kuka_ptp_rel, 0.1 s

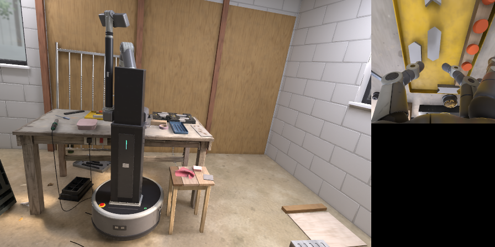R joints -35 24 -9 119 -6 43 3, 468 208 90, 0 -1 -100, 99 15 0, 43, tips 0 -34 176, 30 125 157, 0 32 178, -30 121 160. Torso joints 716. Base. Camera -1557 -324 600, 96 -6 -28, -3 -99 11

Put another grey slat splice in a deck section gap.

PTP_REL {A1 -0.54, A2 1.43, A3 0.38, A4 -0.34, A5 0.56, A6 -1.28, A7 1.09}
GRIP(42.6)
